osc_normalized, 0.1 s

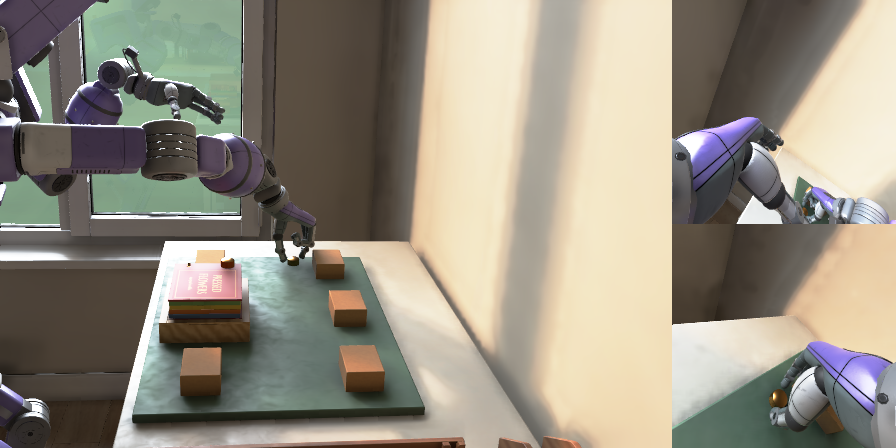R 676 37 37, 0 0 -100, 96 27 0, 18, tips 15 23 124, 15 69 125, 6 44 73, -10 40 65. L 504 267 309, 39 -80 -45, -90 -44 0, 96, tips 15 12 123, 21 -106 124, 4 -106 125, -13 -107 122. Base. Camera 262 -1482 625, 30 90 -31, 95 -30 5

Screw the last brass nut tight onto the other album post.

[0.002, -0.002, -0.010, 0.000, 0.000, 0.000, 0.67, 0.000, 0.007, 0.004, 0.000, 0.000, 0.000, 0.000, 0.000, 0.000, 0.000, 0.000, 0.000, 0.000, 0.000, 0.000, 0.000, 0.000, 0.000, -1.00, 0.000, 0.000, 0.000, 0.000, 0.000, 0.000, 0.000, 0.000, 0.000, 0.000, 0.000, 0.000, 0.000, 0.000, 0.000]
